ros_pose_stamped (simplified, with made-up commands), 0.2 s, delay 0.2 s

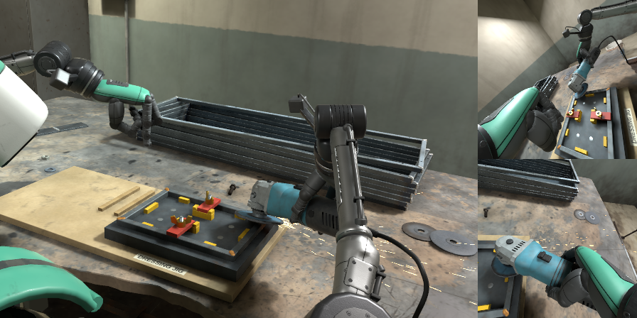R 664 -206 129, -20 37 -91, 92 -25 -31, 36, tips 19 22 123, 19 78 125, 3 69 125, -12 66 121, -28 79 109. L 583 111 215, 24 -24 -94, -69 64 -34, 0, tips 21 -44 80, 18 -45 124, 6 -44 74, -10 -40 66, -23 -38 60. Base. Camera 6 -509 500, 77 53 -35, 59 -80 7
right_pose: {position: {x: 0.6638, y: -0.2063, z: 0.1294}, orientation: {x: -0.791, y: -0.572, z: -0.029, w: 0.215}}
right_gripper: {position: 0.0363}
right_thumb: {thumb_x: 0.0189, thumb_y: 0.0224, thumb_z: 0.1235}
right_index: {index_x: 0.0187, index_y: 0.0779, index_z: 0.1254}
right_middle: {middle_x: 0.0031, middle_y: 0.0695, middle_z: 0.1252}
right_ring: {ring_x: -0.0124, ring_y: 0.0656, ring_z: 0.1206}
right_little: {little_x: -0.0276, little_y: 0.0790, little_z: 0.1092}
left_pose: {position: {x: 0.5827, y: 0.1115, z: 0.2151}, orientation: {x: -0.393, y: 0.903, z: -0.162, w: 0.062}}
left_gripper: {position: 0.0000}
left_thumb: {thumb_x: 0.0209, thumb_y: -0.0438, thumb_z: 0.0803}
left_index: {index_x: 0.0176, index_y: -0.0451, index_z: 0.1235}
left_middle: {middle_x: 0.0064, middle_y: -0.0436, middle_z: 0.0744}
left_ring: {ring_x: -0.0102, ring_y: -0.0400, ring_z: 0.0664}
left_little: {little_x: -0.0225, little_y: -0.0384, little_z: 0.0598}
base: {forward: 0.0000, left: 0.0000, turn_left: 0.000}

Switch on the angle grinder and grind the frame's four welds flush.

right_pose: {position: {x: 0.6619, y: -0.2072, z: 0.1338}, orientation: {x: -0.792, y: -0.571, z: -0.028, w: 0.214}}
right_gripper: {position: 0.0213}
right_thumb: {thumb_x: 0.0213, thumb_y: 0.0641, thumb_z: 0.1049}
right_index: {index_x: 0.0204, index_y: 0.0490, index_z: 0.1175}
right_middle: {middle_x: 0.0048, middle_y: 0.0565, middle_z: 0.1204}
right_ring: {ring_x: -0.0117, ring_y: 0.0596, ring_z: 0.1187}
right_little: {little_x: -0.0269, little_y: 0.0791, little_z: 0.1093}
left_pose: {position: {x: 0.5814, y: 0.1118, z: 0.2160}, orientation: {x: -0.393, y: 0.903, z: -0.163, w: 0.063}}
left_thumb: {thumb_x: 0.0210, thumb_y: -0.0443, thumb_z: 0.0799}
left_index: {index_x: 0.0169, index_y: -0.0468, index_z: 0.1239}
left_middle: {middle_x: 0.0064, middle_y: -0.0437, middle_z: 0.0743}
left_ring: {ring_x: -0.0103, ring_y: -0.0395, ring_z: 0.0668}
left_little: {little_x: -0.0225, little_y: -0.0385, little_z: 0.0598}
